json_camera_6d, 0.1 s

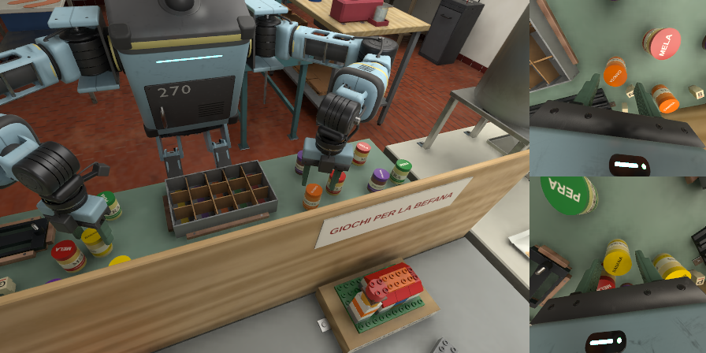R -381 132 637, -6 70 71, 98 16 -8, 60. L 139 16 740, -7 70 71, 98 16 -7, 61. Base. Camera 631, 6 -70 -72
{"right": {"position": [-0.381, 0.132, 0.637], "rotation": [0.175, -0.697, 0.696, 0.983, 0.164, -0.084], "gripper": 0.060}, "left": {"position": [0.139, 0.016, 0.740], "rotation": [0.162, -0.693, 0.703, 0.985, 0.160, -0.068], "gripper": 0.061}, "base": [0.000, 0.000, 0.000]}

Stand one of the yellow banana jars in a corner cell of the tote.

{"right": {"position": [-0.381, 0.132, 0.637], "rotation": [0.175, -0.697, 0.696, 0.983, 0.164, -0.084], "gripper": 0.020}, "left": {"position": [0.139, 0.016, 0.740], "rotation": [0.161, -0.693, 0.703, 0.985, 0.160, -0.068], "gripper": 0.061}, "base": [0.000, 0.000, 0.000]}
